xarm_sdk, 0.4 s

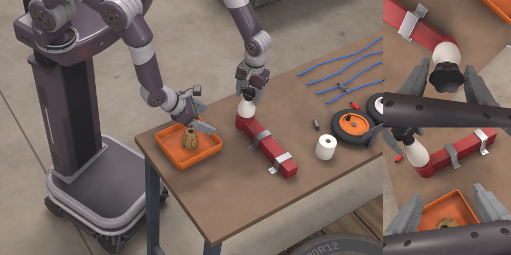R 509 -34 142, 49 57 -66, 75 -66 -1, 86. L 559 137 137, -1 0 -100, -100 -4 1, 58. Base. Camera 1111 -1077 1461, -35 56 -75, 82 57 5
right.set_servo_cartesian([508.8, -33.9, 141.5, -179.3, -48.5, 48.2])
right.set_gripper_position(774)
left.set_servo_cartesian([559.5, 137.2, 137.5, 179.6, -0.1, -87.9])
left.set_gripper_position(524)
base.move(0.0, 0.0, 0.0)

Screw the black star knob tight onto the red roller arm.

right.set_servo_cartesian([508.6, -34.1, 141.6, -179.3, -48.5, 48.2])
left.set_servo_cartesian([559.7, 137.0, 137.4, 179.4, 0.3, -48.0])
